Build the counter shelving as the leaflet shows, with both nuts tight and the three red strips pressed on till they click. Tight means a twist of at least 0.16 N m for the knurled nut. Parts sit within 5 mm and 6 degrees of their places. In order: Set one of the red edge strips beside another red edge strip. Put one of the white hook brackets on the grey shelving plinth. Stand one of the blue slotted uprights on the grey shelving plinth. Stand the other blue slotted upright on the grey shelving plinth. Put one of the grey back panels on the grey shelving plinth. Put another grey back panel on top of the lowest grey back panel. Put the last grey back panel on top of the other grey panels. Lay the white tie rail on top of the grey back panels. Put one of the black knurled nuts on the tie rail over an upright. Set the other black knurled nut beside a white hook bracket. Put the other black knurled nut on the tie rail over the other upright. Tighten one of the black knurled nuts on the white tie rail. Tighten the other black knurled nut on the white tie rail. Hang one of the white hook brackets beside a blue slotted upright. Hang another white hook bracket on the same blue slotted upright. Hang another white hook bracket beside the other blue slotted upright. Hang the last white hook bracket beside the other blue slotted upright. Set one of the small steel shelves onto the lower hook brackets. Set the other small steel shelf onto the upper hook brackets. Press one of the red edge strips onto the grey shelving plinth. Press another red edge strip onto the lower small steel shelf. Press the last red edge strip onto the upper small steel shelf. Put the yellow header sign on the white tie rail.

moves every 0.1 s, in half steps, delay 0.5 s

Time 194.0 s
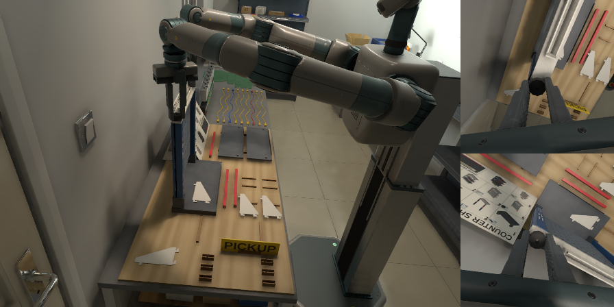C531 R467606564500600500530500405028e539553608 L464606484501600500591499542027e531543430

R504498500501648502500 L503498501500648500500
R504498500501650502500 L504498500501650502500
R504498500500650500500 L504498500501650502500e494514506
R502498499498650501500 L503498501500650500500
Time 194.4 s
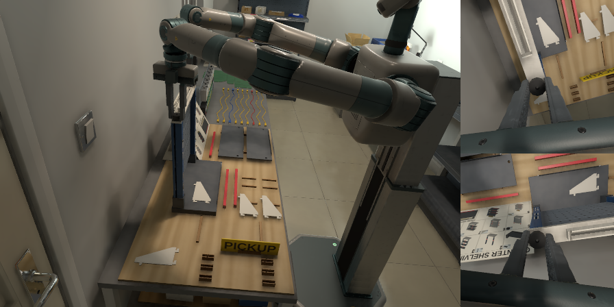C531 R467606564500600500458500409028e539552608 L464606484500600500595500470027e531545430

R503498501498650501500e497490490 L503498501500648500500
R503498501498650501500 L503498501500650500500
R503498501500650500500 L504498500500650500500e496510509
R504498500500648500500 L504498500500650500500
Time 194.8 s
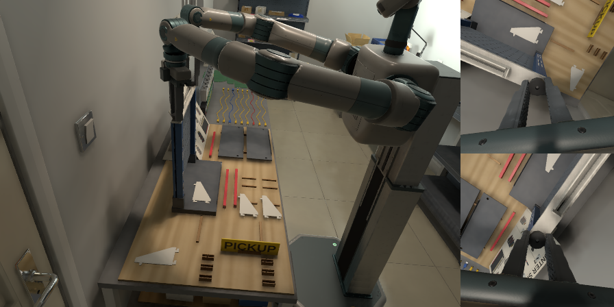C531 R467606564500600500404500471028e539551609 L464606484500600500542500409027e530547430

R504498500501648502500 L504498500500648500500
R504498500501648502500 L503498501500648500500e496510512
R504498500501650502500 L502498499500650500500
R503498501500650500500 L502498499500650500500
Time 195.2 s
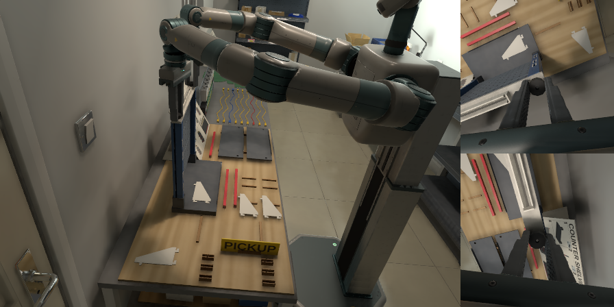C531 R467606564500600500409500542028e540549608 L464606484500600500470500404027e530549429

R502498499500650500500 L503498498500650500500e496510509
R502498499500650500500 L504498500500650500500
R504498500501650502500 L504498500500650500500
R504498500501650502500 L504498500500650500500e497506511
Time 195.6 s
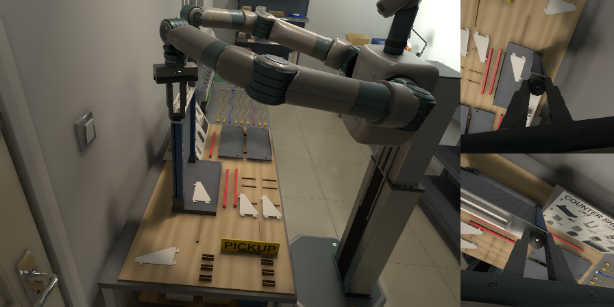C531 R467606564500600500480500598027e540548609 L464606484500600500405500467027e529550429

R504498500500648500500 L504498500500648500500
R503498501500648500500 L504498500500648500500
R503498501500648500500e498486485 L502498499500648500500
R503498501500650500500 L502498499500650500500
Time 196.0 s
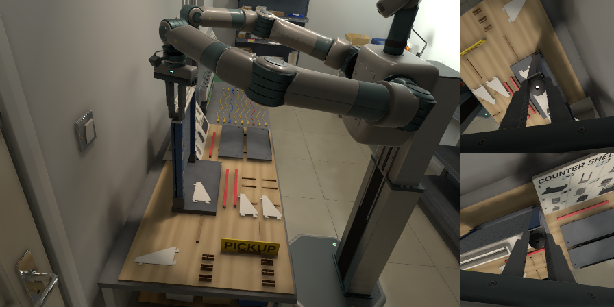C531 R467606564500600500560500580027e540547608 L464606484500600500413500549027e529551429

R504498500500650500500 L502498499500650500500e497508511
R504498500500626500500 L504498500500624500500
R504498500500580500500 L504498500500580500500
R503498501500512500514 L504498500500512500515
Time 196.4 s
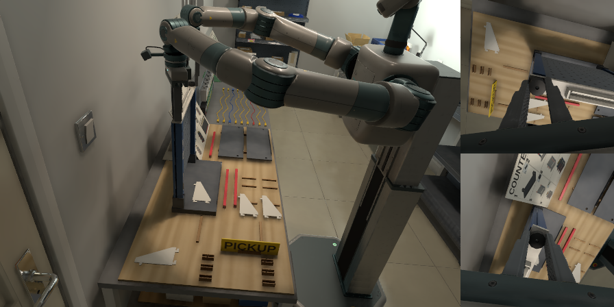C531 R467606564500600500600500509027e541545608 L464606484500600500478500597027e529552429

R502498499500442500511 L503498498500444500511e498498508
R502498499500390500500 L503498498500392500500
R503498498502364499500 L502498499500364500500
R504498500502354499500 L503498501500354500500e499496510
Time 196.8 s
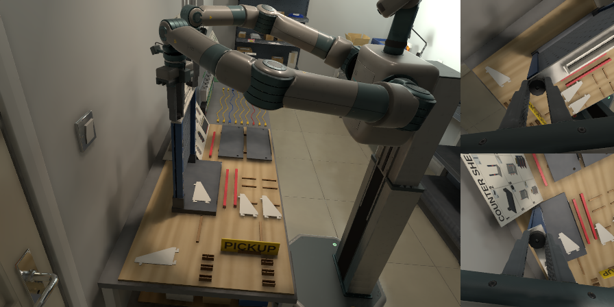C531 R467606564500600500577500437027e541542608 L464606484500600500552500585027e529553430

R504498500500352500500 L503498501500350500500
R503500501500350500500 L504498500498350501500
R503498501500350500500 L503496501498350501500e501496509
R503498501500350500500 L503496501500350500500
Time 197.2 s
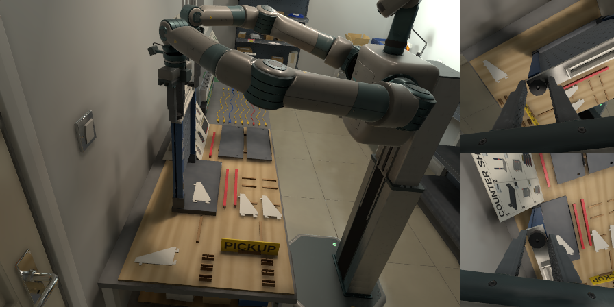C531 R467606564500600499588500453038e541543608 L464606484500600500535500594038e529553429

R503498501500352500500 L503498501500350500500
R503498501500352500500 L504498500500352500500e499496510
R504498500500352500500 L504500500500352500500
R504498500500350500500 L504498500500352500500
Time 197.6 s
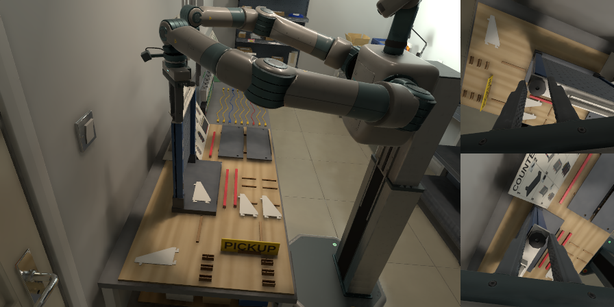C531 R467606564500600500591500542038e541545608 L464606484500600500446500584038e529552429

R504498500500350500500 L504498500500350500500e499494510
R502498499500350500500 L503498498500350500500
R502498499500352500500 L502498499500350500500
R503498501500352500500 L503498501500352500500e498494513
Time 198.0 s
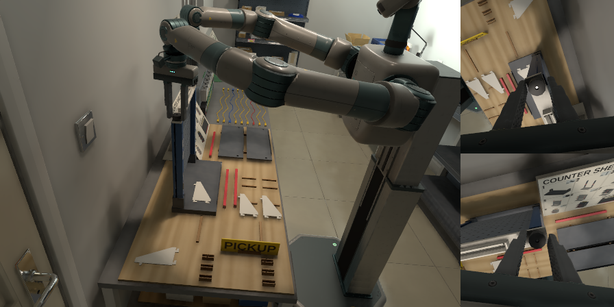C531 R467606564500600500530500596038e540547608 L464606484500600500401500516038e529552429

R504498500500352500500 L503498501502352499500
R504498500500350500500 L503496501500350500500
R503498501500350500500 L504496500500350500500e500490512
R502498499500350500500 L503498498500350500500
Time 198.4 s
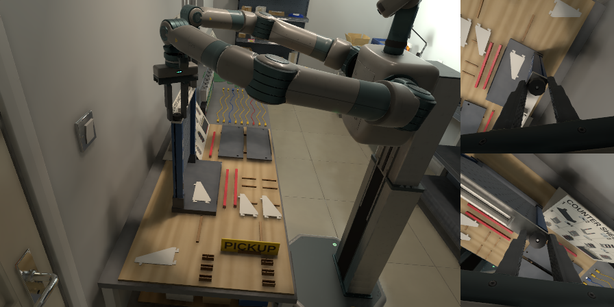C531 R467606564500600500448500586038e540549608 L464606484500600500422500438038e530550429

R502498499500352500500 L503498498500352500500
R503498498502352499500 L503498501500352500500e500494512
R504498500502350499500 L503498501500350500500
R504498500502350499500 L503498501500350500500
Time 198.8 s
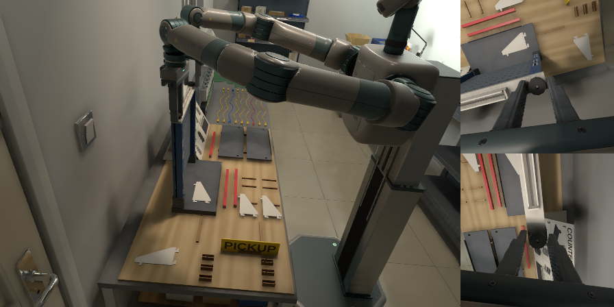C531 R467606564500600500405500530038e540550609 L464606484500600500483500401038e530549429

R503498501500350500500 L504498500500350500500e501492509
R503498501500352500500 L504498500500352500500
R503498501500352500500 L504498500501352502500
R504498500500376500500 L503498501501376502500
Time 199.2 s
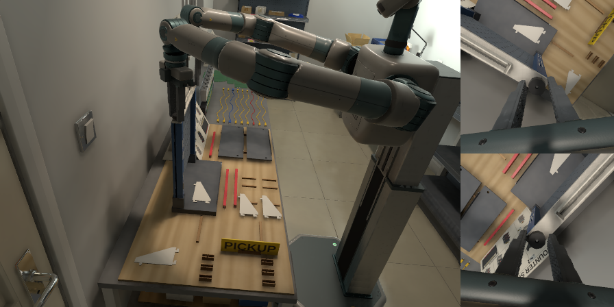C531 R467606564500600500420500440038e539552609 L464606484500600500570500428038e530547430

R504498500500420500500 L502498499500420500500
L502496499500462500500
hold
hold
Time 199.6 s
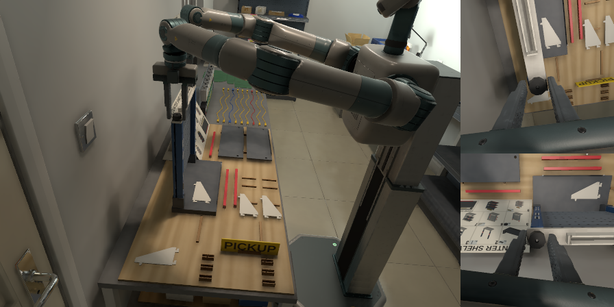C531 R467606564500600500491500400038e539553609 L464606484501600500600499504038e530545430

R502498499
hold
hold
R503498501500500500462 L504498500500500500462
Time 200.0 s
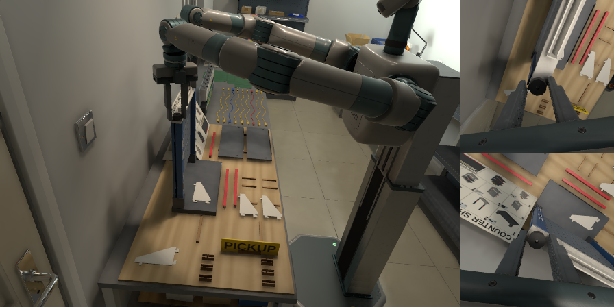C531 R467606564500600500535500406038e539553609 L464606484500600500588500548038e531544430

Le499498510
hold
hold
R504498500500506500500 L502498499500508500500
R504498500500542500500 L502498499500544500500
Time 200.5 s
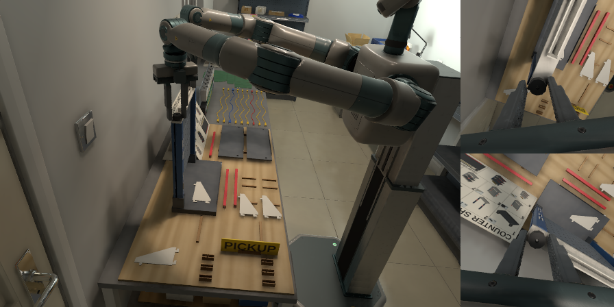C531 R467606564500600500535500406038e539553609 L464606484500600500588500548038e531544430

R504498500500584500500 L502498499500586500500
R504498500500618500500e497492488 L504500500500618500500e494516509
R503498498500632500500 L504498500500632500500
R503498498500636500500 L504500500500636500500
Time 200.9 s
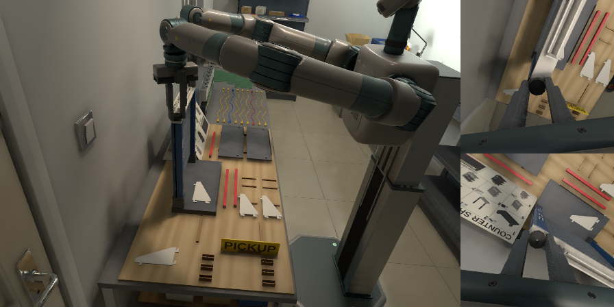C531 R467606564500600500535500406029e539553609 L464606484500600500588500548029e531543430

R502498499500638500500 L503500501500638500500e495514510
R503498501500638500500 L502498499500638500500
R503498501500638500500 L502498499500638500500
R504498500500638500500 L504498500500638500500
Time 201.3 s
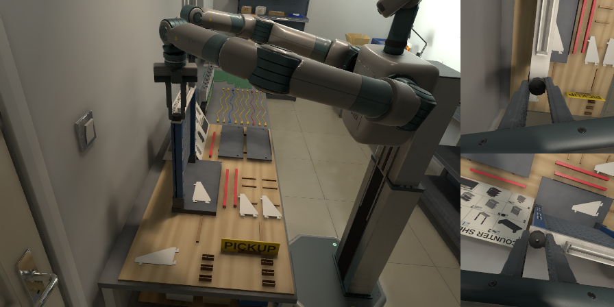C531 R467606564500600500501500400029e539553609 L464606484500600500599500513029e531545430

R504498500500638500500 L504500500500638500500e497514507
R504498500500638500500 L504500500500638500500
R504498500500638500500 L502500499500638500500
R503498501500638500500 L502498499500638500500
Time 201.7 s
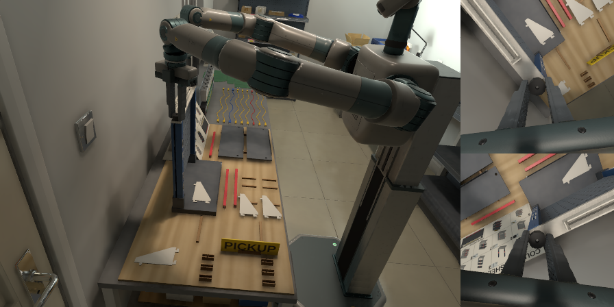C531 R467606564500600500431500428029e539551609 L464606484500600500581500441029e530546430

R502498499500638500500 L502498499500638500500e496510512
R502498499500638500500 L504498500500638500500
R503498498500638500500 L504500500500638500500
R504498500501638502500 L504500500500638500500
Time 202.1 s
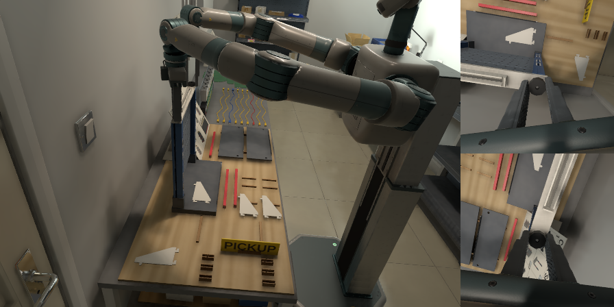C531 R467606564500600500400500496029e540550609 L464606484500600500516500401029e530548429

R504498500501638502500 L503500498500638500500e496508509
R504498500501638502500 L502500499500638500500
R503498501500640500500 L503498498500638500500
R503498501500640500500e497492488 L503500498500638500500
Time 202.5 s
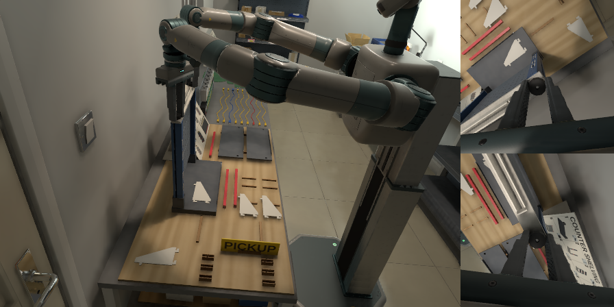C531 R467606564500600500420500560029e540550608 L464606484500600500451500413029e530549429

R502498499500638500500 L503500498500636500500
R503498501501630502500 L503500498500630500500e498508508
R503498501501620502500 L502498499500620500500
R504498500500612500500 L503498501500614500500
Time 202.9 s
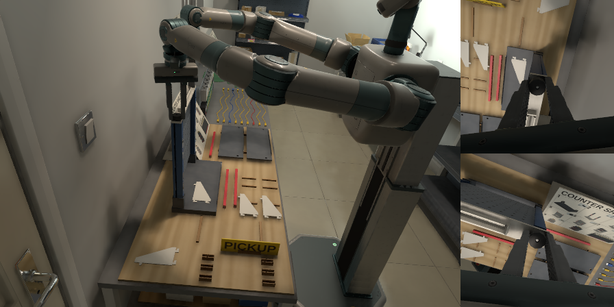C531 R467606564500600500494500600029e540549608 L464606484500600500402500481029e529551429

R503498498500608500500 L503498501500608500500
R503498498500610500500 L504498500501608502500e497502507
R503498498500604500500 L504498500501604502500
R503498498500578500500 L504498500500578500500
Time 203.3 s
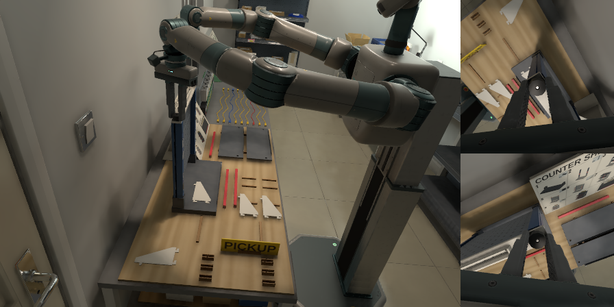C531 R467606564500600500565500576028e540547608 L464606484500600500416500554029e529552429

hold
R502498499500522500500
hold
hold
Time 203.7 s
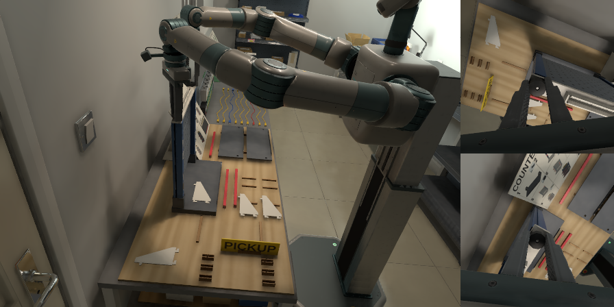C531 R467606564500600500597500526027e541545608 L464606484500600500462500592027e529553430

hold
R503498501500528500500 L505498497500530500500
R503498501500548500500 L505498497500548500500
R503498501500548500500 L505498497500548500500
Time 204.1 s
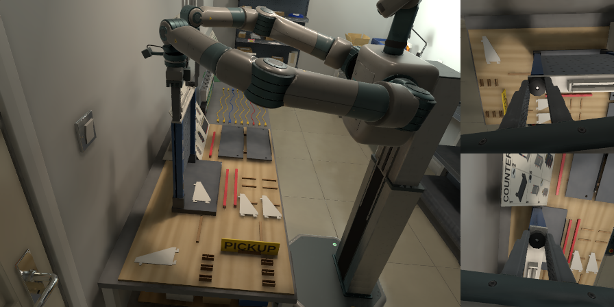C531 R467606564500600500600500494028e541545608 L464606484500600500492500600027e529552430

R503498498 L503498498500532500500
hold
hold
hold
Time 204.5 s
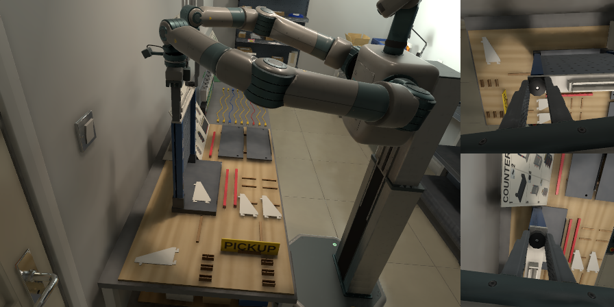C531 R467606564500600500600500492028e541545608 L464606484500600500494500600027e529553430

hold
hold
hold
R502498496
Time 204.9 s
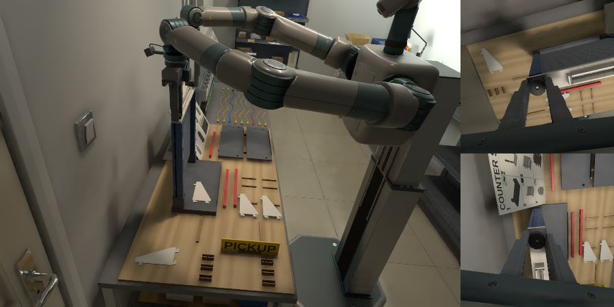C531 R467606564500600500596500472029e541544608 L464606484500600500514500599028e529553430

hold
hold
R502498496501502502514 L503498498500504500514
R502498496501502502513
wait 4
R504492500 L504492500
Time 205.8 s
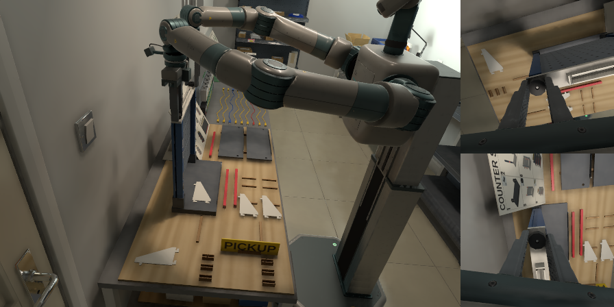C531 R467606564500600500596500472043e541544608 L464606484500600500515500599028e529553430

R504458500 L504458500
R504424500 L503424501
R504424500 L503424501
hold
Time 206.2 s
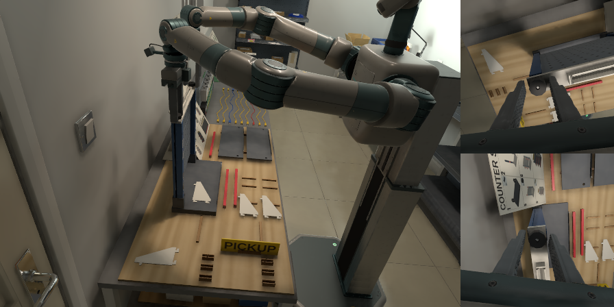C531 R467606564500600500596500471042e541544608 L464606484500600500515500599042e529553430

R504482500 L504482500
L502496499
hold
hold
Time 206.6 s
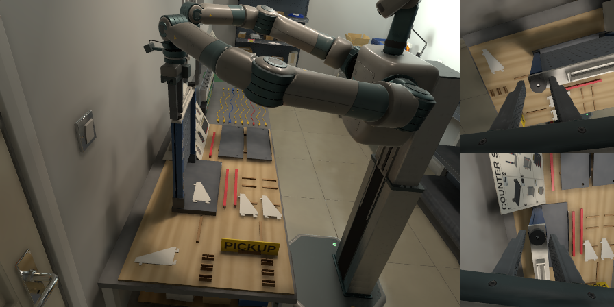C531 R467602564500600500596500471042e541542607 L464602484500600500516500599042e529551431

hold
hold
R505496501
R504498502 L504498500
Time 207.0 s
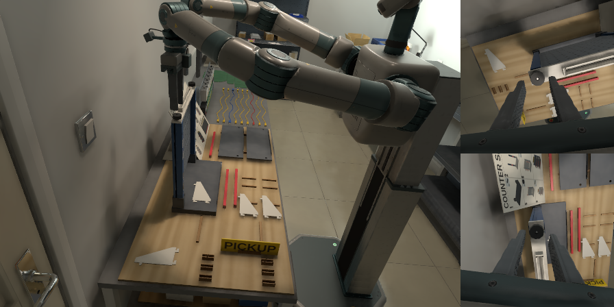C531 R467596564500600500596500471042e541539605 L464596484500600500516500599042e529548432

R504498502
hold
hold
hold
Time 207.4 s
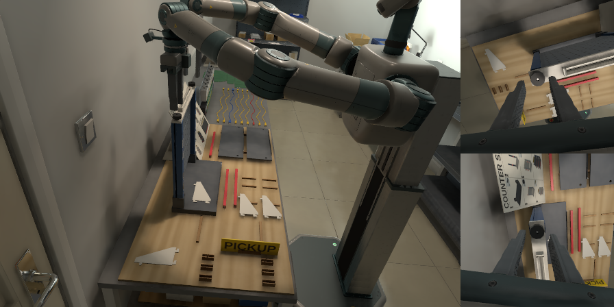C531 R467596564500600500596500471042e542539605 L464596484500600500516500599042e529548432

L539490511500484500525e507492484
L573486521500468500540
L596492528500454500533
L595508526500450500507
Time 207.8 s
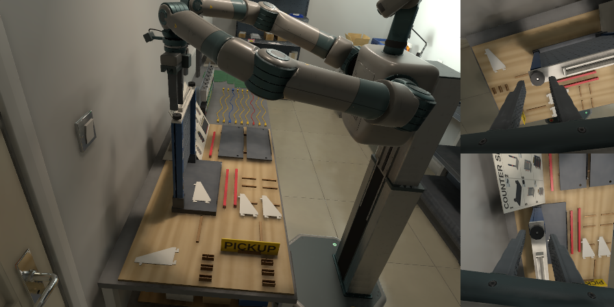C531 R467596564500600500596500471042e542539606 L464596484500600500516500599042e529548432

L578536525500450500500
L560560522502450499500
L545584520502450499500e495542484
L536596518502448499500e494546487
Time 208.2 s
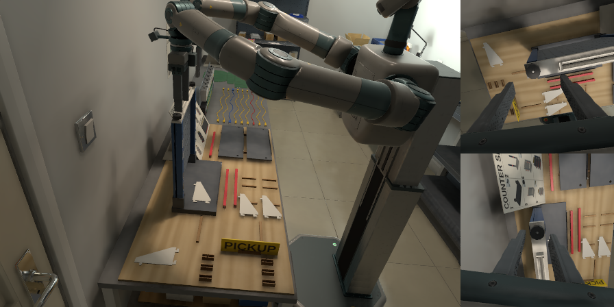C531 R467596564500600500596500471042e542539606 L470595486500600500506500600084e530547429

L533602515502448499500e493546492
L531604516502450499500
L531604516500450500500
L531604516500450500500
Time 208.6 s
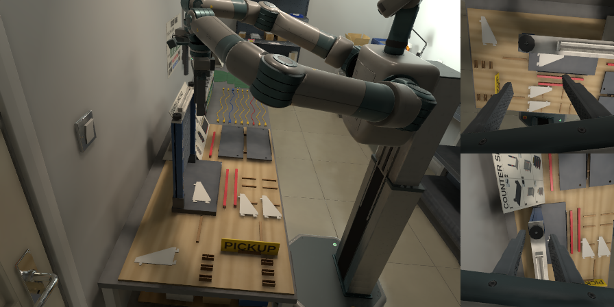C531 R467596564500600500596500471042e542539606 L482601490499600500478500598088e532549422

L528604516500450500500
L528606516502450499500
L528606516502450499500e494556509
L528604516500450500500
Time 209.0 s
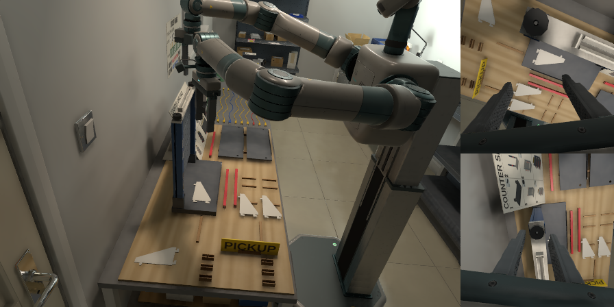C531 R467596564500600500596500471042e542539606 L487618492500600500451500587088e531556419

L530604515500450500500
L527604514500450500500
L522608513500450500500
L509610511500450500500
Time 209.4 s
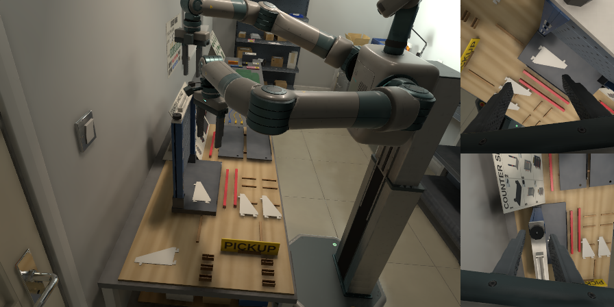C531 R467596564500600500596500471042e542539606 L491635495500600500429500570088e530565419

L491618505500450500500e501572521
L471624499501452502500e501572525
L451626492501454502500
L442618489501458502500
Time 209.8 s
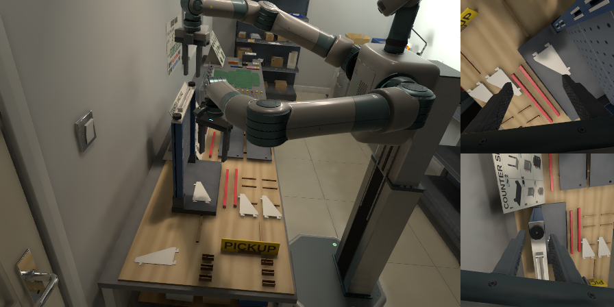C531 R467596564500600500596500471042e542539606 L495652497500600500412500547088e530574420

L454584490501470502500
L474546492
hold
hold
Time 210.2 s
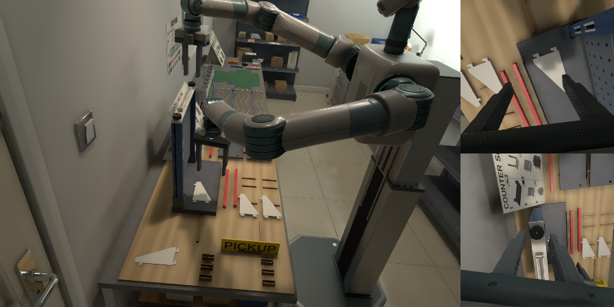C531 R467596564500600500596500471042e542539606 L493672498500600500402500521088e530585423

hold
hold
hold
hold
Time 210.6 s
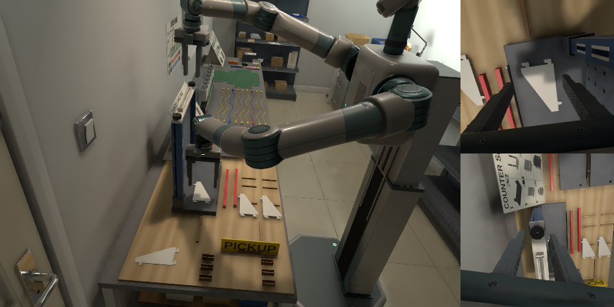C531 R467596564500600500596500471042e542539606 L486685497501600500400501505088e530595427

L498498501
hold
hold
hold
L503538501
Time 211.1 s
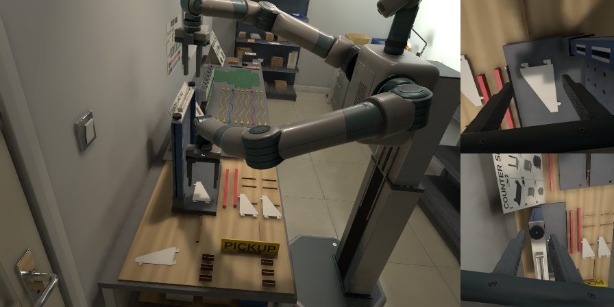C531 R467596564500600500596500471042e542539606 L486685497500600500400500505088e531595427

L503576501500498500500
L504596500
L503586498e506548529
L502554499
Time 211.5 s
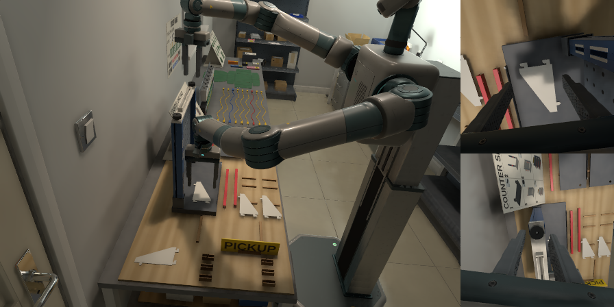C531 R467596564500600500596500471042e542539606 L485686497500600500400500505088e530595427

hold
hold
L502502499500500500460
L502502499500500500460
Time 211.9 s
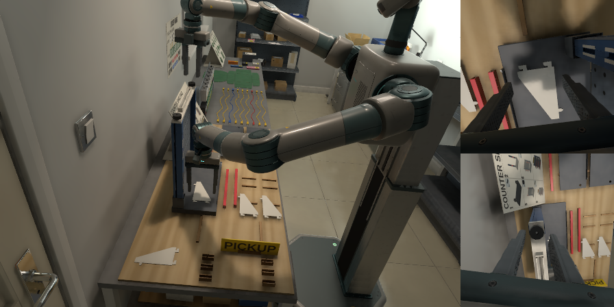C531 R467596564500600500596500471042e542539606 L486695497500600500400500504088e531601430

L502502499500500500460
L502502499500500500490
L502496499500500500490
L502472499500500500490
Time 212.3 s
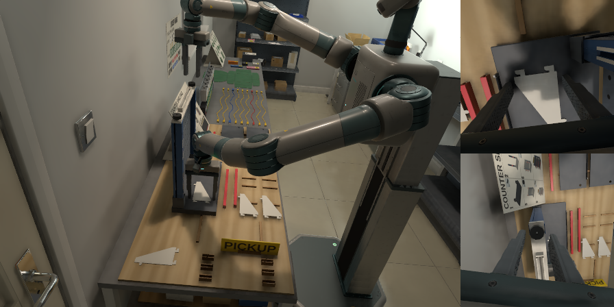C531 R467596564500600500596500471042e542539606 L486701497500600500400500504088e532603431

L502444499
L502416499
L504408500
L504432500
